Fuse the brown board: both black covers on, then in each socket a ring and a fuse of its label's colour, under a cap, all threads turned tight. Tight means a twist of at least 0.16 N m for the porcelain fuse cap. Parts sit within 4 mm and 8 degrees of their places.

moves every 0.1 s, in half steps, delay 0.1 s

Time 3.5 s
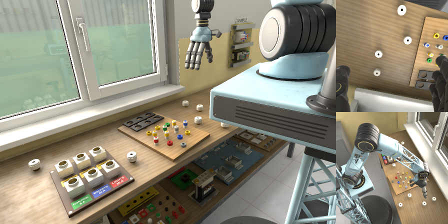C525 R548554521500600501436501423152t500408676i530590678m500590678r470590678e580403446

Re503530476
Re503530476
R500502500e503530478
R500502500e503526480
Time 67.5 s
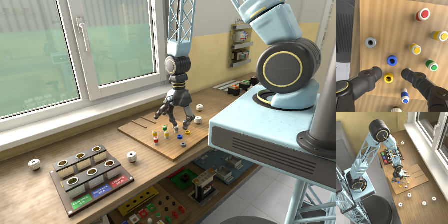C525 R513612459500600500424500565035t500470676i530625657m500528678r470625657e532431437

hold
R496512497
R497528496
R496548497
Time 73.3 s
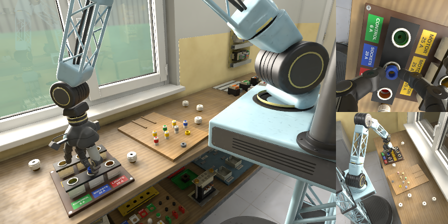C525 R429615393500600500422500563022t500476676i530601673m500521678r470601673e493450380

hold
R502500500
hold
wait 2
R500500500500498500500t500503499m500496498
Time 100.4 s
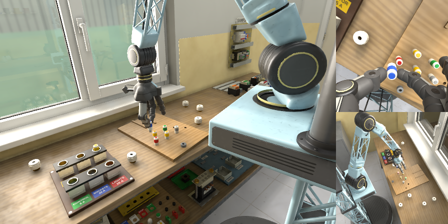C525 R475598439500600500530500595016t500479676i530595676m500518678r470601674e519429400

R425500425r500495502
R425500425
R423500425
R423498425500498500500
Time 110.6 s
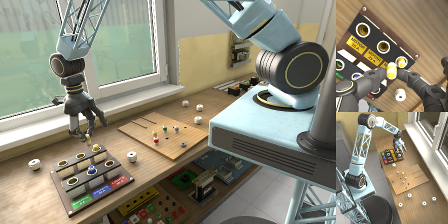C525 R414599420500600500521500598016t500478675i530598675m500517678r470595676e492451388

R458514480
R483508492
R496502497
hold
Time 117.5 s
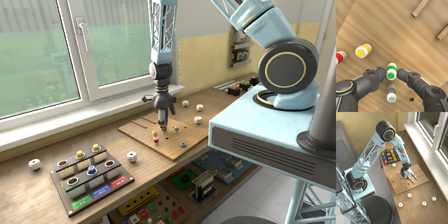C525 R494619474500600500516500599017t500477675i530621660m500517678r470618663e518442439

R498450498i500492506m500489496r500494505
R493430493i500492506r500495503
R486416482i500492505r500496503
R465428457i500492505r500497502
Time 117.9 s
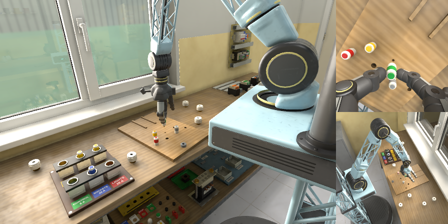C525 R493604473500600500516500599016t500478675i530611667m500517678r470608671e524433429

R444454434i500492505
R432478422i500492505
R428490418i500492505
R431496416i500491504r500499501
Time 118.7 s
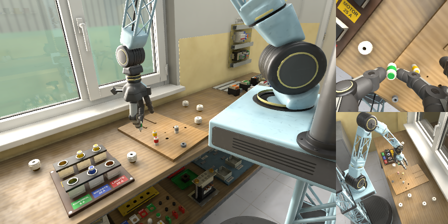C525 R467598442500600500516500599016t500478675i530595675m500517678r470606672e517431406

R429500416
R431500416
R430500418
R430500418
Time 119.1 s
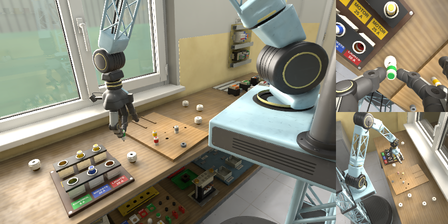C525 R451598423501600500516500599016t500478675i530594676m500517678r470602674e511434395

R430500418
R430500418500498502500
R430500418
R431502416
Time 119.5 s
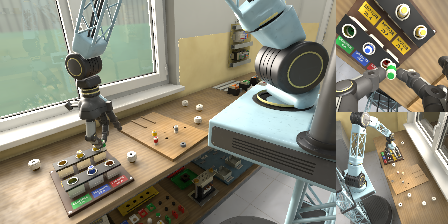C525 R436598406500600500515500599016t500478675i530594676m500517678r470602674e505438384

R431502416
R434506421
R439508429
R453510447
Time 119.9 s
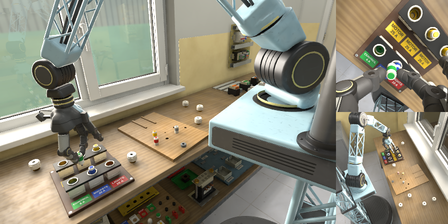C525 R422598388500600500515500599016t500478675i530594676m500517678r470602674e500444373

R470512466
R488508484
hold
hold
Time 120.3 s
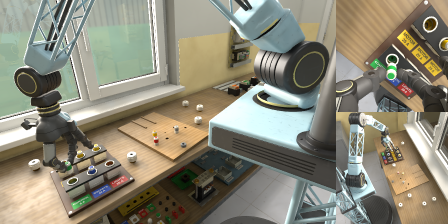C525 R416601382500600500515500599016t500478675i530594676m500517678r470602674e496449369

hold
hold
R500514502
R500528502
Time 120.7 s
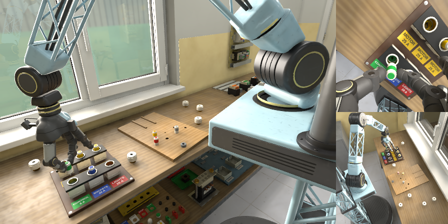C525 R416601382500600500515500599016t500478675i530594676m500517678r470602674e496449369

R500546502
R500552500
R500544500
R500530502
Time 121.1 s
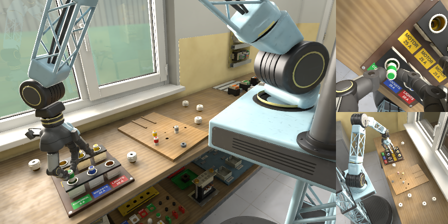C525 R416610382500600500515500599016t500478675i530594676m500517678r470602674e492454369

R502522502
R502518502
R500510500
hold
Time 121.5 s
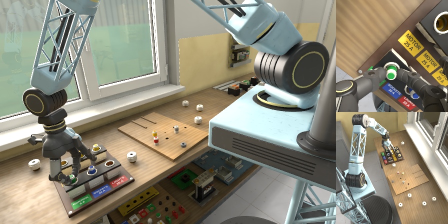C525 R416615382500600500515500599016t500478675i530594676m500517678r470602674e489457370

R500500500
hold
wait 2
R500500500500498500500t500504499m500495499r500503498
Rt500501500m500499500r500501500
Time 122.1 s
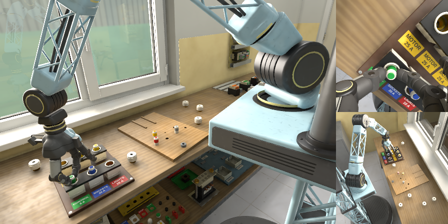C525 R416615382500600500515500599016t500478675i530594676m500517678r470602674e489457370

R500500500500498500500t500499500m500501500
hold
Rt500498500m500501500
R502498500i500502499m500501500
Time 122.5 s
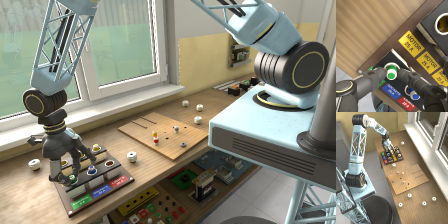C525 R416615382500600500514500599019t500477676i530594676m500519678r470602674e489457370

R502482500t500494500i500507497m500506500r500505497
R503464504t500495500i500516491m500506500r500513491
R517448520500496500500t500497500i500517491r500515489
R535444543500490500500i500516490r500510493
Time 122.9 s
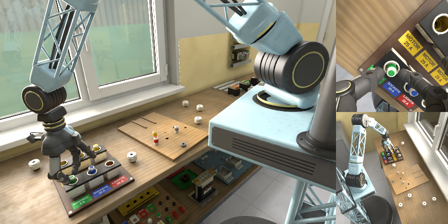C525 R416612383500600500514500599027t500473676i530601673m500523678r470607671e490455370

R554458566500486500500i500514490r500511491
R566476579500484500500i500511491r500508493
R571490584500482498500i500508493r500506495
R573496584500480498500i500505496
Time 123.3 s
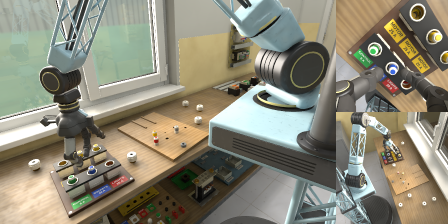C525 R426603395499600500504500600030t500472676i530619661m500525678r470619662e498445378

R571498586500478498500
R571500586500478498500r500504497
R571500584500478500500
R571498584500478500500
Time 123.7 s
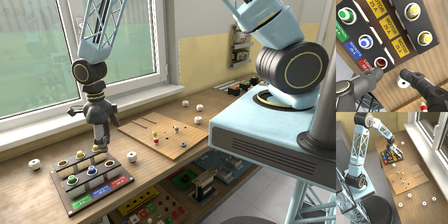C525 R442602413500600500488500599030t500472676i530625657m500525678r470623658e504439391

R571498584500476500500
R571500586500476498500
R571500584500478498500
R571500586500480500500
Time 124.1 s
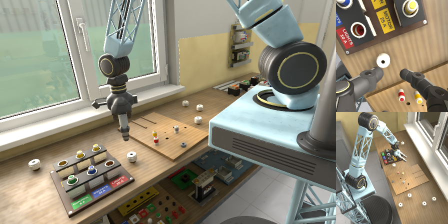C525 R459602434500600500469500595030t500472676i530624657m500525678r470625657e513434409

R571502584500480500500
R569506584500482500500
R568516580500484498500
R561522573500486498500
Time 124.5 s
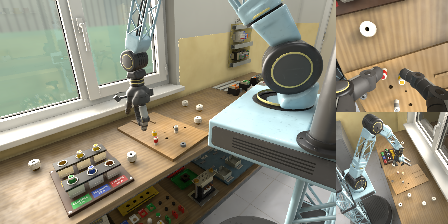C525 R472603449499600500457500590030t500472676i530624657m500525678r470625657e519433420

R543528552500490500500
R525528528500494500500
R509518509
hold
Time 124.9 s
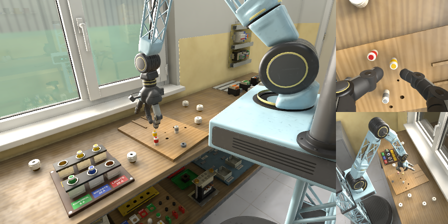C525 R482609461500600499449500586030t500472676i530624657m500525678r470625657e521435431

hold
hold
R500512502
R501524504
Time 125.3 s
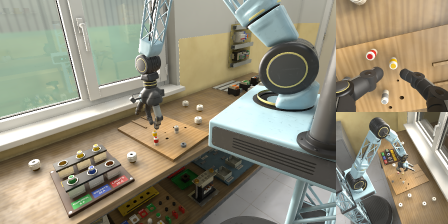C525 R482609461500600500449500586030t500472676i530624657m500525678r470625657e521436431

R501538506
R499546504
R500542502
R500530500
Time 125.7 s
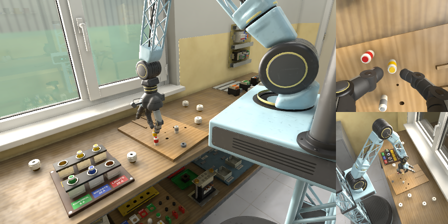C525 R482618462500600500449500586030t500472676i530624657m500525678r470625657e515442436

R502514500
hold
R500500500
hold
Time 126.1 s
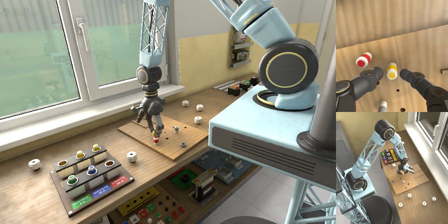C525 R482621462500600500449500586030t500472676i530624657m500525678r470625657e514444437

Rt500502500m500498500
R498498500500498500500t500505500m500495500
Rm500495500
Rt500505500m500495500
Rt500505500m500495500
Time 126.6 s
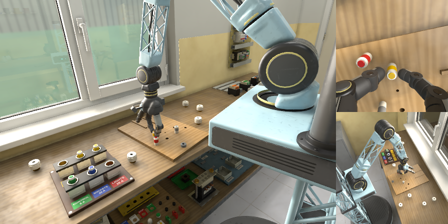C525 R482621462500600500449500586022t500476676i530624657m500521678r470625657e514444437

Rt500505500m500495500
Rt500501500m500499500
Rt500502499i500498501m500494498r500498502
Rt500505498i500494505m500490496r500493506
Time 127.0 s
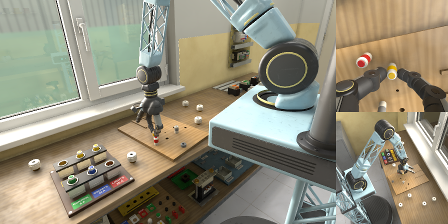C525 R482621462500600500449500586018t500478676i530624657m500519679r470625657e514443437

R500490500t500507497i500493506m500487495
R500478500i500492506m500489495r500492506
R500460498t500508497i500492506m500488495r500492506
R498446498i500492506m500488496r500492506
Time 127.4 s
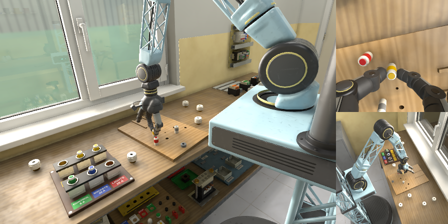C525 R482618462500600500449500586016t500478676i530616664m500518678r470617663e515442436

R489426492i500492505r500492505
R474416482i500492505r500492505
R446432467i500492505r500492505
R420458451i500492505r500492505
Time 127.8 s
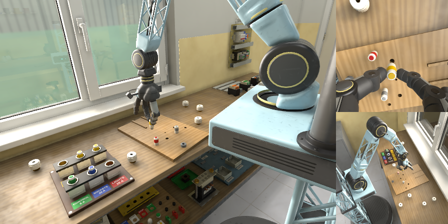C525 R478602459500600500449500586016t500479675i530607670m500518678r470607670e523433428

R405482443500498498500i500492505r500492505
R403492439500498500500
R405498439
R405500439
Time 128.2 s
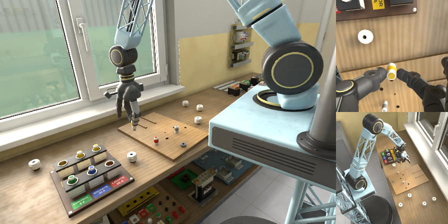C525 R458598447500600500448500585016t500479675i530599675m500518678r470599675e517433417

R405500439
R405500439
R405500441
R405502441
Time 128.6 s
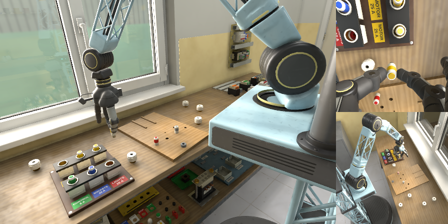C525 R438598434500600500448500585016t500479675i530598676m500518678r470598675e507438409

R405502439
R405500439500498502500
R405500439
R405502441
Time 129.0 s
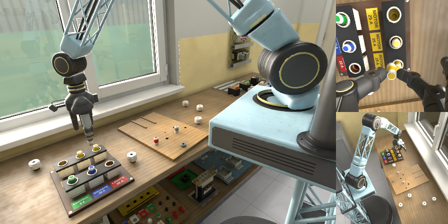C525 R417598421500600500448500585016t500479675i530598676m500518678r470598675e498446402

R407504441
R414508446
R437512459
R461514475
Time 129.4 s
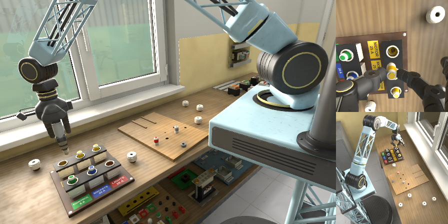C525 R398599409500600500447500585016t500479675i530598676m500518678r470598675e488456395

R483508490
hold
R500500500
hold
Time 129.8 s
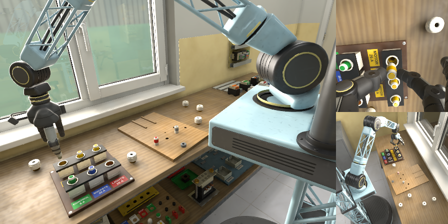C525 R395601407500600500447500585016t500479675i530598676m500518678r470598675e485460394

R502502500
R503512504
R503526506
R501542504
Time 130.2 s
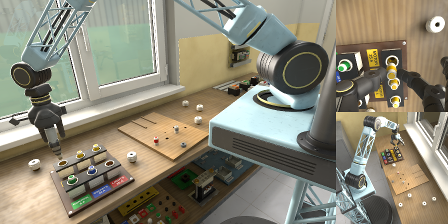C525 R395603407500600500447500585016t500479675i530598676m500518678r470598675e485461394

R500550502
R502542500
R502532502
R500520502
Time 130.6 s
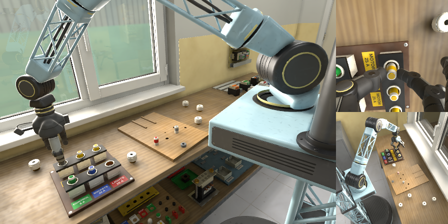C525 R395612408500600500447500585016t500479675i530598676m500518678r470598675e481466395

R500518500
R500512500
hold
hold
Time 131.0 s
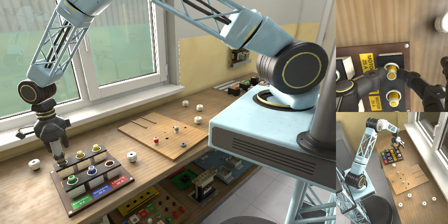C525 R395615408500600500447500585016t500479675i530598676m500518678r470598675e480468395

hold
hold
R500500500500498500500t500504499m500494498
Rt500500499m500499500
R500500500500498500500t500499500m500501500
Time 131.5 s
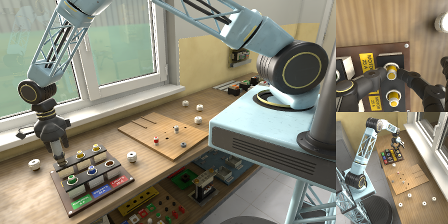C525 R395615408500600500447500585016t500479675i530598676m500518678r470598675e480468395

Rt500499500
Rt500499500m500501500
R502498500t500499500m500501500
R502484502t500495500i500502499m500505500r500502499
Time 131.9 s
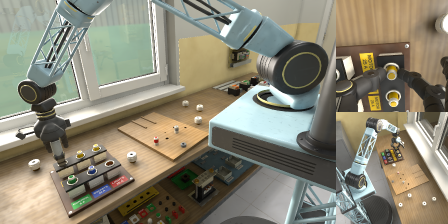C525 R395615408500600500446500584019t500477675i530598676m500519678r470598675e480468395

R504466503t500494500i500514492m500506500r500514492
R521450511t500495500i500519487r500520487
R546444520500498498500t500498500i500518488r500518488
R570454532i500514489r500513490
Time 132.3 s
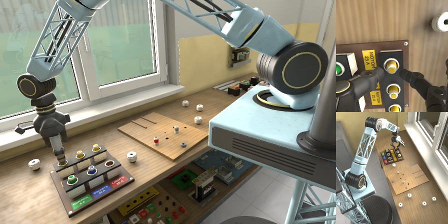C525 R397609409500600500446500584029t500472676i530609670m500525678r470609669e483463395

R590474538500496500500t500501500i500510492r500508493
R597490543r500505495
R597494543500496498500i500505496r500503497
R597498543500496498500r500505496
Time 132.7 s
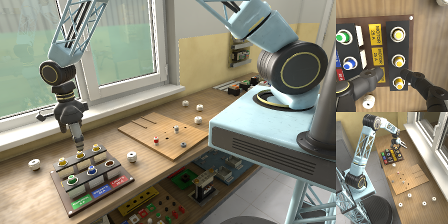C525 R414603416499600500444499583030t500472676i530622660m500526678r470620661e493450399

R597500543500496498500i500502498r500505496
R599500544498496498500r500505496
R597498543498496498500
R597498543500496498500
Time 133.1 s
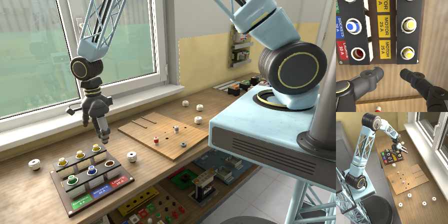C525 R435602425500600500442500581030t500472676i530625657m500526678r470624658e503442406

R597498541500496500500
R597500541500496500500
R597502543500496498500
R597504543
